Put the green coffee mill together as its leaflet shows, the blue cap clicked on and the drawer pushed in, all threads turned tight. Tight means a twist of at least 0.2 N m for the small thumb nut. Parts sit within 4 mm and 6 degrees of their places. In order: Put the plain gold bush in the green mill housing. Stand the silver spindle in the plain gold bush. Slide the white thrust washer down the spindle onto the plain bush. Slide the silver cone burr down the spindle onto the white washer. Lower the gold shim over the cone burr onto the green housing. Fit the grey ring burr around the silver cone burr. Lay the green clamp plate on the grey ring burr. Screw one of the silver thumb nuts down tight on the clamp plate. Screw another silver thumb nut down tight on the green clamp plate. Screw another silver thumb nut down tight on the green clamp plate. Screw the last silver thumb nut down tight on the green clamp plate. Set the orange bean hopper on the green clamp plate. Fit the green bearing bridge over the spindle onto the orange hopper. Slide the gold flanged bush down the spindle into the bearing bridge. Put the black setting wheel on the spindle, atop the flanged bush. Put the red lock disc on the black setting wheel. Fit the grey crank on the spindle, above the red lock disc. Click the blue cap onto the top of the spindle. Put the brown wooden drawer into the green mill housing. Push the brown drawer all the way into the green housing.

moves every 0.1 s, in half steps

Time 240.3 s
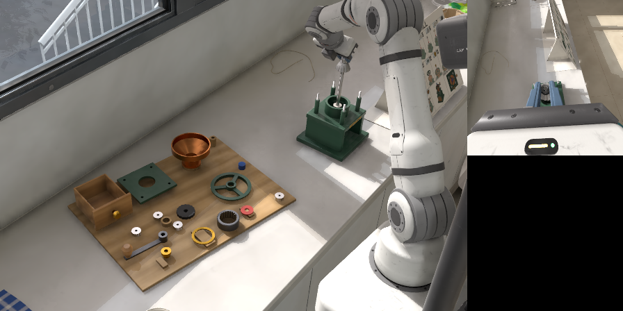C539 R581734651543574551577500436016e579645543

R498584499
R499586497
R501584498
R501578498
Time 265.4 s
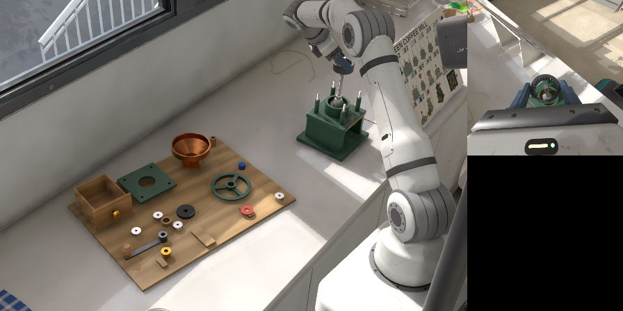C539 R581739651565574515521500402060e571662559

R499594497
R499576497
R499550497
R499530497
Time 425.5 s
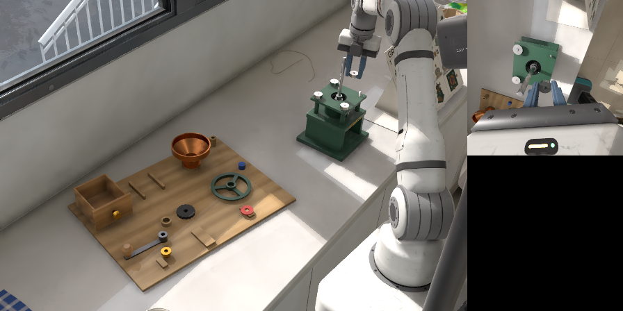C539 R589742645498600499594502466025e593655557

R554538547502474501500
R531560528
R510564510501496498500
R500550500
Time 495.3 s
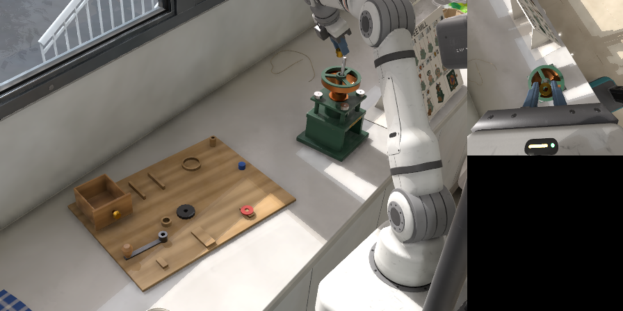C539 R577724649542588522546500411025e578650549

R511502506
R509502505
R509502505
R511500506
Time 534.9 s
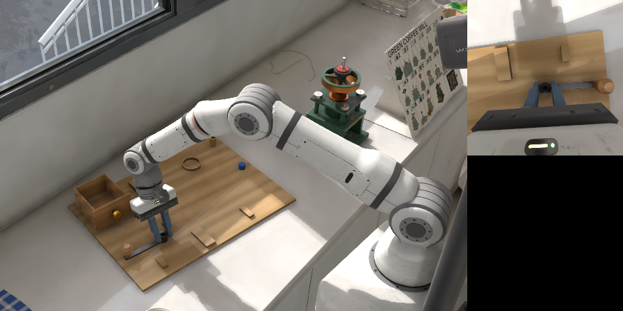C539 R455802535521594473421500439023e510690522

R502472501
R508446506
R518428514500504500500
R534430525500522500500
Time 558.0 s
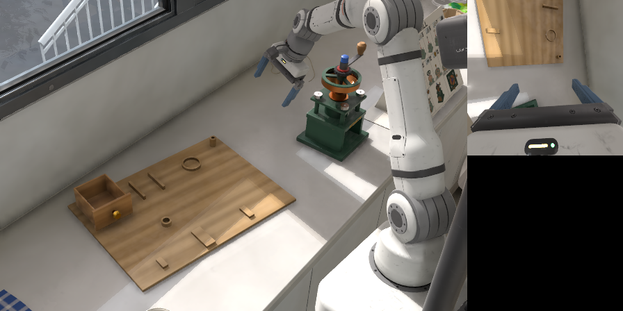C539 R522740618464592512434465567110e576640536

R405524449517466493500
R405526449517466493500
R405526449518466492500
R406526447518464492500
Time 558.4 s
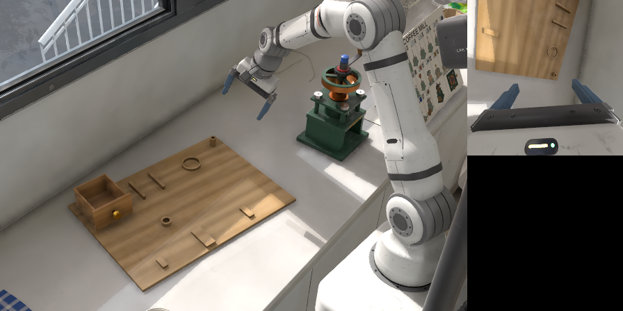C539 R502746607466593515418463543110e567641532

R406526447518464492500
R405526449518466492500
R403526448516466491500
R403526448516464491500
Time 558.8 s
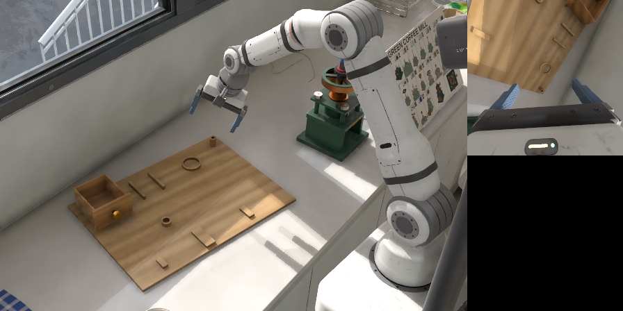C539 R482751596468593519408465516110e556644529

R405524449516464491500
R406526447517464489500
R406526447517466489500
R403526448516466488500
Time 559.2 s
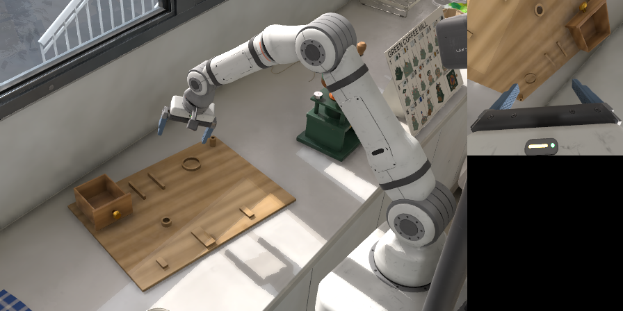C539 R462757585471593522404473488110e543650526

R405524449515464490500
R405526449515464490500
R405526449516464488500
R405526449516464488500
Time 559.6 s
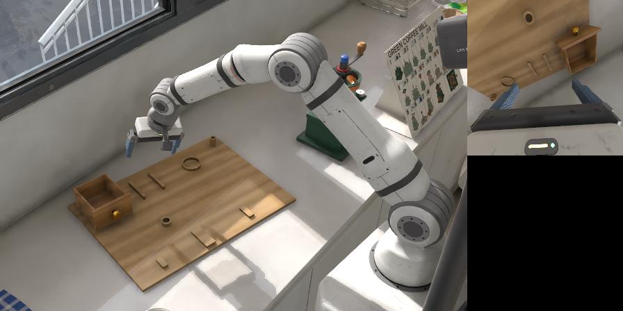C539 R442763574474593525409485461110e530659522

R407524448516462486500
R413526451516462486500
R421534458513468489500
R429546462509478491500
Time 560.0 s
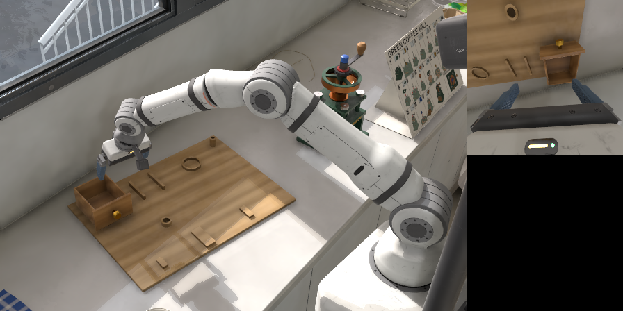C539 R424769564476593528421498439110e517672517

R444556470505488496500
R455560474
R472550485
R484534492
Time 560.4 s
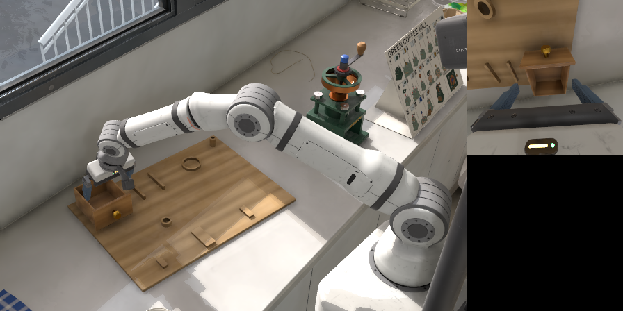C539 R415781560476593529423500436110e509685515

R493518496
R496510498
hold
hold
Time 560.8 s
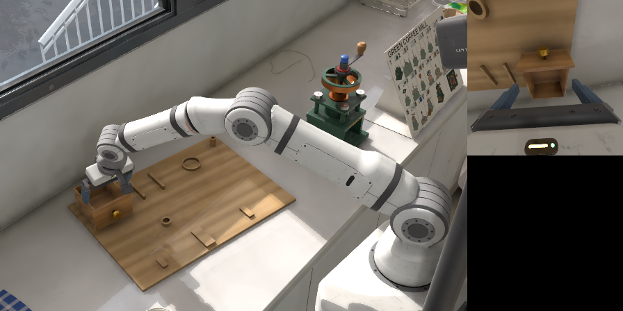C539 R415783559476593529423500436110e508687515

hold
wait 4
R498508499
R496522498500498500500
R496538498
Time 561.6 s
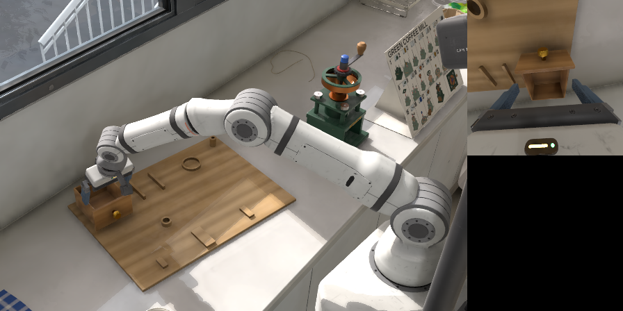C539 R414784559476593529423500436110e508689515

R498544499
R500538500
R500524500
R500512500
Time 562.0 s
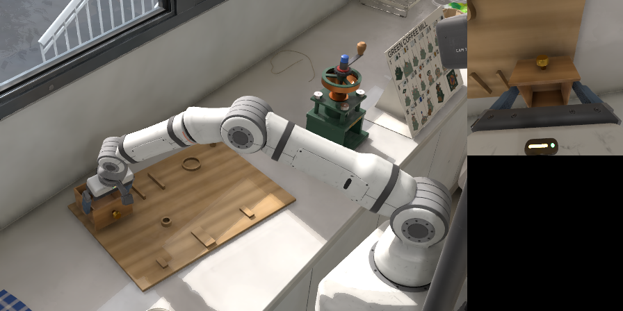C539 R414792559476593528424500435110e506694516

R500506500
hold
R500500500
R500498500500500500460
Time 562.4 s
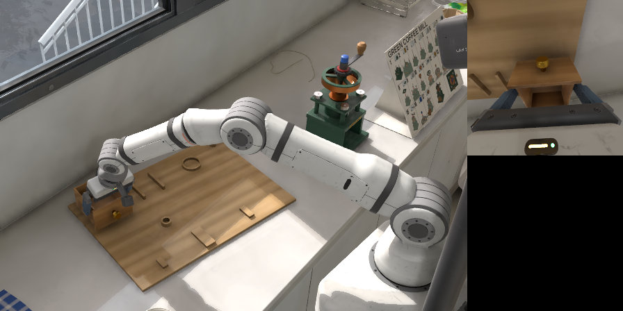C539 R414793559476593528424500435110e506694516

R500498500500500500460
R500500500500500500460
R500500500500500500460
R500500500500500500490
R500500500500500500490
R500500500500500500490
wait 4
R500488500
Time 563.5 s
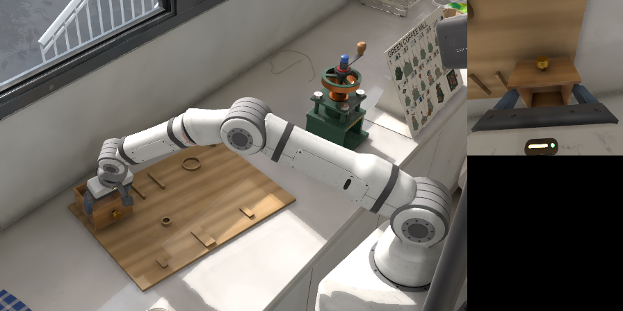C539 R414793559476593528424500435101e506694516

R503472499
R514448503
R535434507
R567446515498498499500
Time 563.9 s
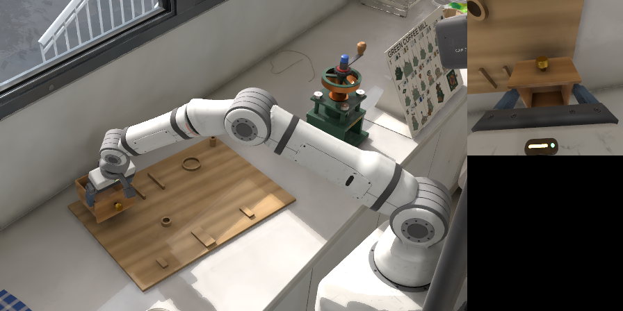C539 R417784560476593528424500435101e509686516

R595468521497496496500
R612486524497496496500
R614488525497496496500
R612490524497498496500
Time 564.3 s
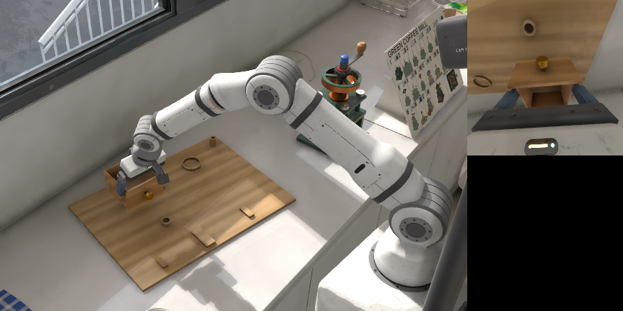C539 R438780565476594526426500433101e520668519

R611490525497498496500
R612490524497498496500
R612488524497498496500
R612488524497496496500
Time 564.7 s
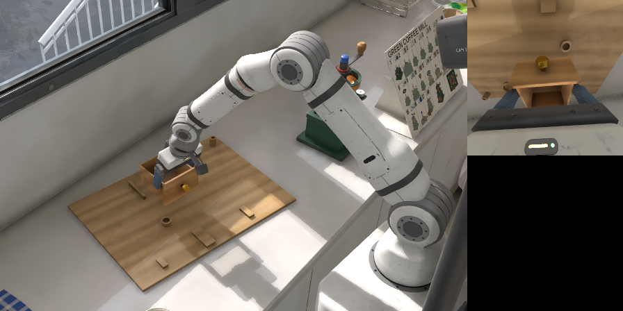C539 R462778570478594524427500432101e532657522

R611490525497496496500
R611490525496498498500
R611490525496498498500
R611490525497498496500
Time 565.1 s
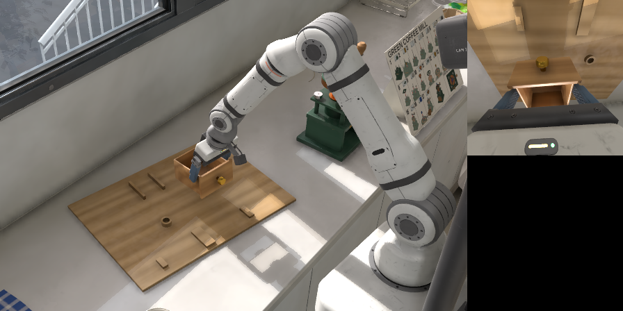C539 R485776575478595521429500430101e545648525

R612490524497498496500
R612490524497496496500
R611488525497496496500
R611490525497498496500
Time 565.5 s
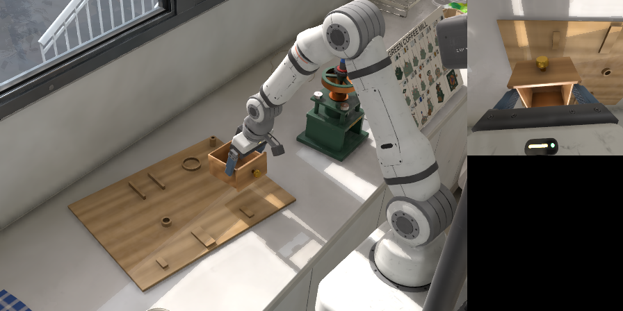C539 R509774580480596519430500428101e558643528

R611490525497498496500
R611490525497498496500
R611490525497496496500
R611490525497496496500
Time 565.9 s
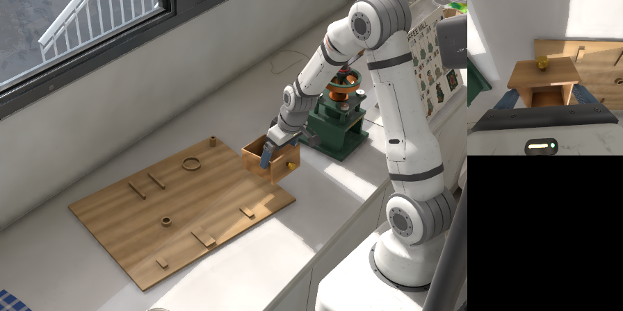C539 R532772586482597517432500427101e570639530

R612490524497498496500
R611492521497498496500
R612496519497496496500
R612500515
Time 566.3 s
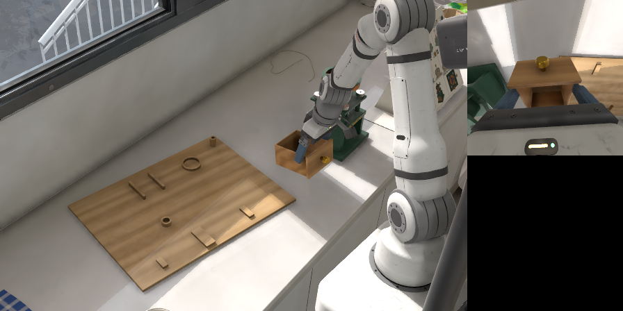C539 R555771590483597515433500425101e582637531

R612506510499498497500
R614512504499498497500
R612518508500496500500
R607522521504496502500
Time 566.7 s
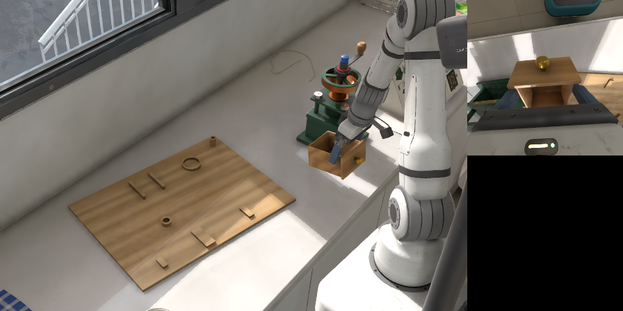C539 R579773592483598514435500424101e593637534

R599524539504498505500
R587524562507498508500
R575524581510496512500
R563526590513496514500
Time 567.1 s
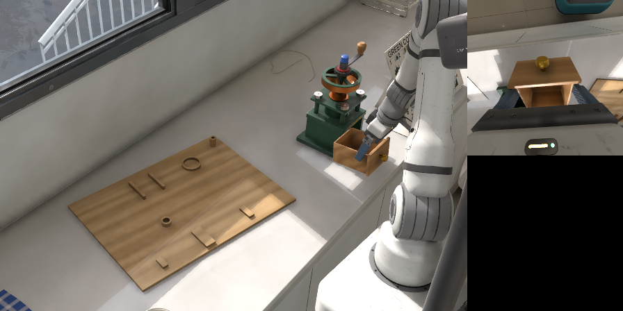C539 R598778604477596518437499422101e604643543

R558528590513498514500
R551534579
R546538563504500502500
R532532542
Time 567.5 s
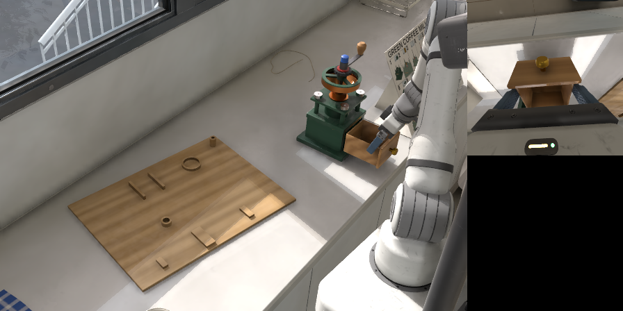C539 R609785620471593523438500422101e613654555

R521520525
R510510512
R503506506
hold
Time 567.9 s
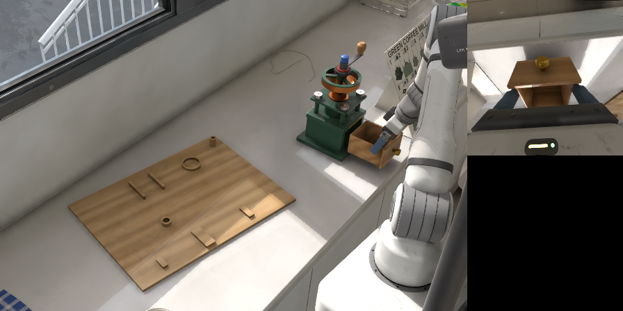C539 R612789624471593523438500422101e615658558

hold
hold
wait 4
R499500502
R495500504
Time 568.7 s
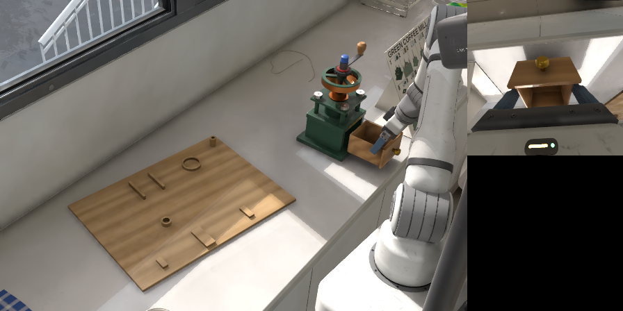C539 R612789624471593523438500422101e615658558

R493502505
R490502506
R490500506
R492500507
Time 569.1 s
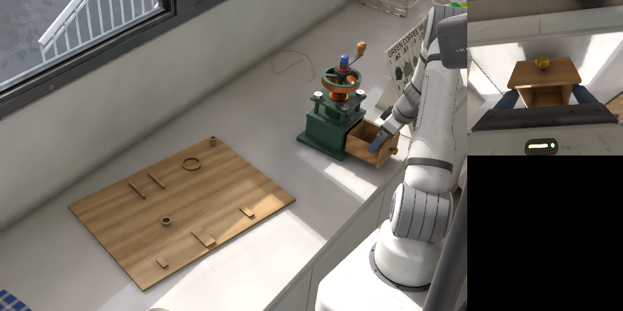C539 R610789625471593523438500422101e614659559

R492500507
R492500507
R490498506
R500498500
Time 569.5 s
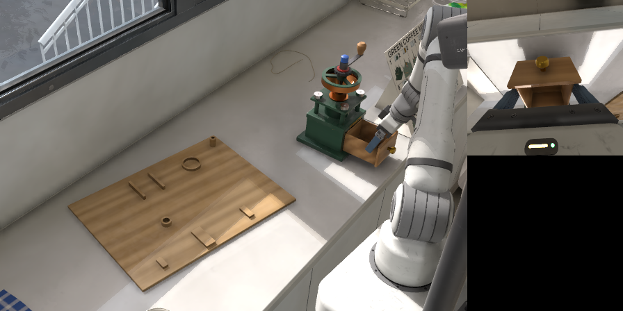C539 R609790626471593523438500421101e613660560

hold
hold
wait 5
R497500501
hold
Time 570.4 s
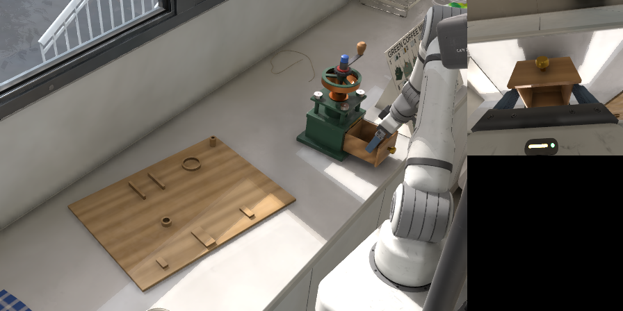C539 R609790626471593523438500422101e614659560

hold
hold
R496498503
R496500503
R496500500
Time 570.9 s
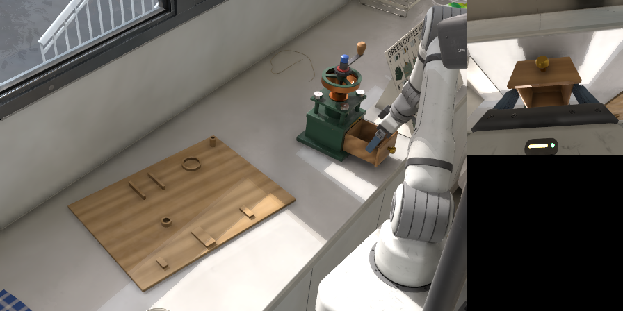C539 R609790626471593523438500421101e613660560

hold
R496498500
R496498503
R498496504
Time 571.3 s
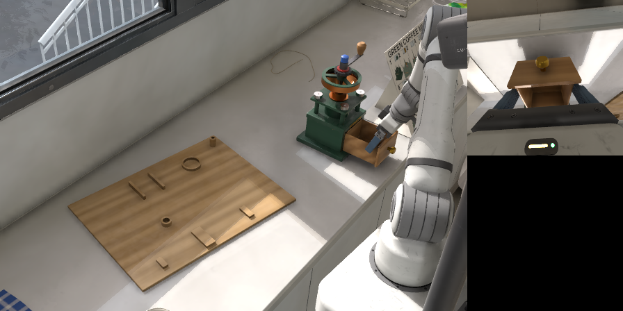C539 R609790626471593523438500421101e613659559

R498498504
R498500504
R498500504501502503500
R498498504
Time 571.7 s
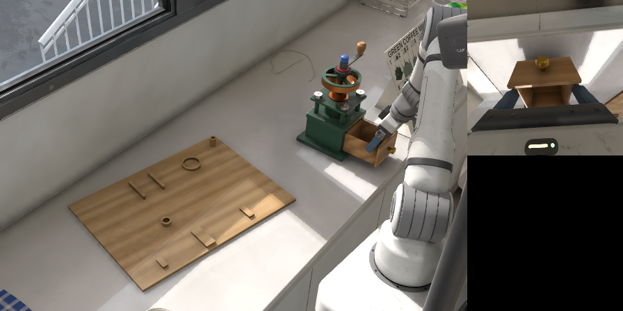C539 R609790627470593523439500421101e614660560

R498496504
hold
R495498504502502501500
R497498505
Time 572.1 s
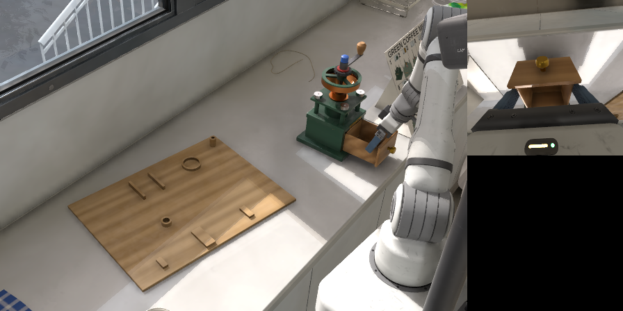C539 R609790627471593523439500421101e614660560

R498498504
R496500503
R496502500
hold
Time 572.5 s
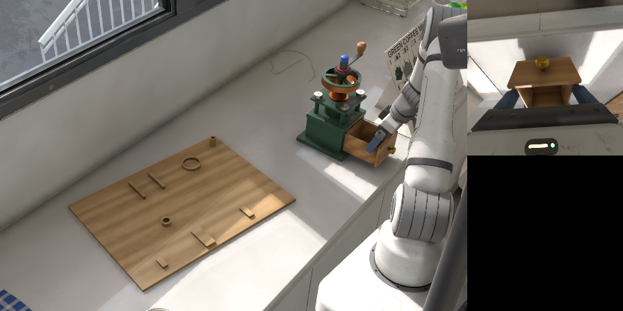C539 R609790626471593523438500421101e614660560

R495500502
R495498502
R494498499
R494496499
R496494500
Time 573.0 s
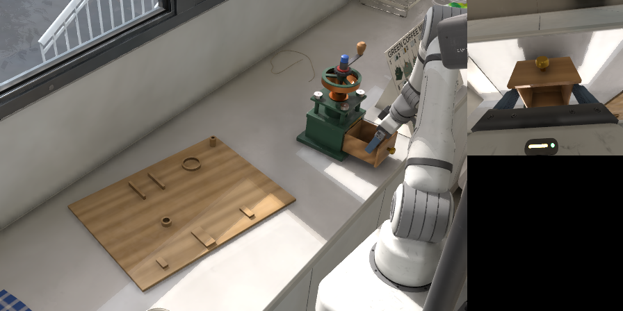C539 R609790626471593523438500421101e613659559

hold
R496494503
R497494505
R499496506
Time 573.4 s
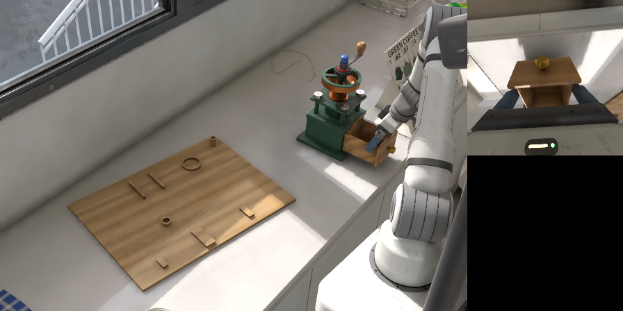C539 R609789626471593523439500421101e613659559

R501496507
R498498504502504501500
R497498501
hold
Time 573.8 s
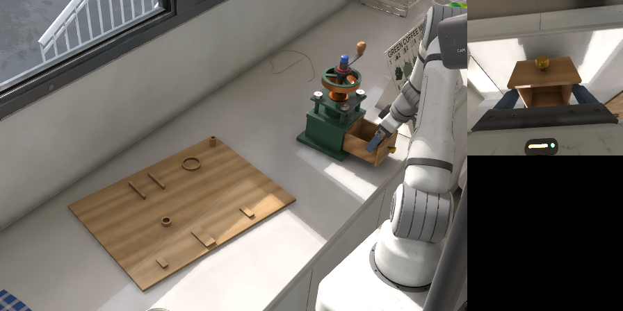C539 R609789626471593524438501421101e613659559

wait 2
R496500503
R499500506
R501502507
hold
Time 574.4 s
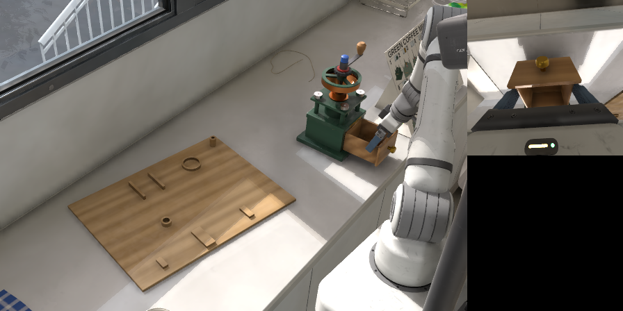C539 R609789627471593523439500421101e614659559

R498502504
R496500500
hold
R500496500
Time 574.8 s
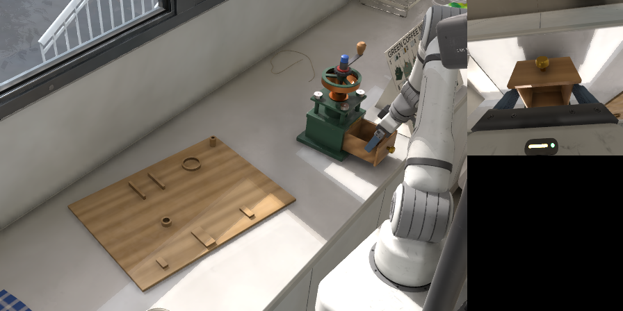C539 R609789627471593524438501422101e613660560

R499498502
R496498503
hold
R497498501
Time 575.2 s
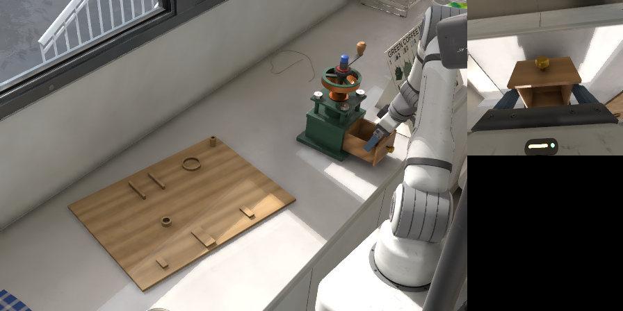C539 R608789627471593524438501422101e613660560

R499498502
R498498504
hold
R497500501
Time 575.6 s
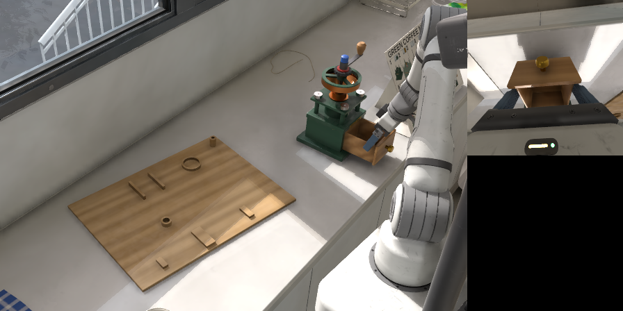C539 R608789628471593524438501422101e613660560

R497500501
R496498503
hold
R497498501
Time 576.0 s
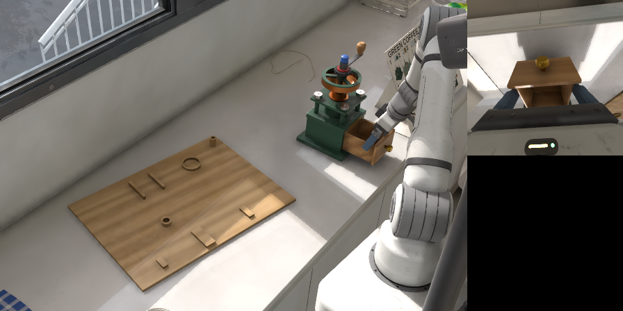C539 R607789628471593524438501422101e612660560

R497498501
R496498503
hold
R497500501
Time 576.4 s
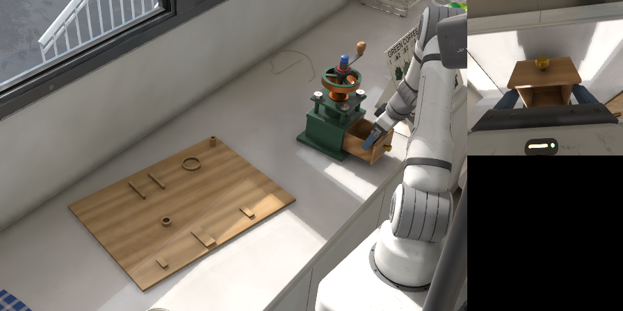C539 R606789629471593524438501422101e612660560

R497500501
R496498503
R498498504
R498498504
